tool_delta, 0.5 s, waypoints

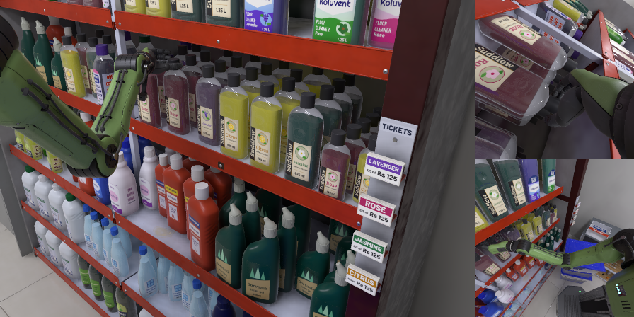R -199 303 1220, 75 13 65, -66 -1 75, 46, tips 15 16 125, 21 77 126, 4 77 125, -12 78 122. Base. Camera 534, 0 46 89, 100 0 0

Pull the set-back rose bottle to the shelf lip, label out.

R506503500500500500495t500505500i500495500m500496500r500495500 B500500500
